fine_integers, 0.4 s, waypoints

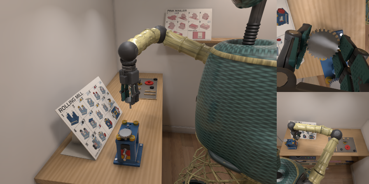R 476 215 248, 0 0 -100, -100 5 0, 49. Base. Camera 43 771 624, 51 -74 -44, -83 -56 -1
47572,21471,24849,-21675,22734,-26,4890,0,0,0

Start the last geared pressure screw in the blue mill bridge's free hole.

43363,27483,24884,-23815,20519,-29,3929,-1,3,0
